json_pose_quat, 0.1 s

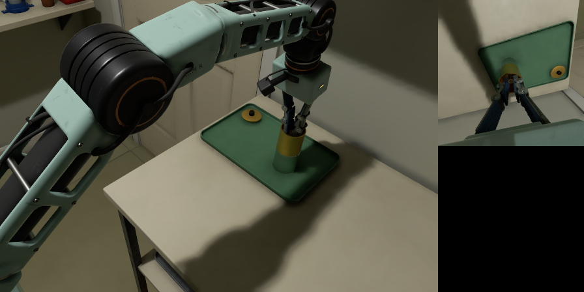R 698 -44 132, 19 0 -98, 0 100 0, 12. Base. Camera 141 -326 629, 54 49 -69, 71 -70 5
{"arm": {"position": [0.698, -0.044, 0.132], "rotation": [0.098, 0.001, 0.995, 0.001], "gripper": 0.012}, "base": [0.000, 0.000, 0.000]}

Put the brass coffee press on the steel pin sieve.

{"arm": {"position": [0.698, -0.044, 0.131], "rotation": [0.098, -0.002, 0.995, 0.001], "gripper": 0.007}}
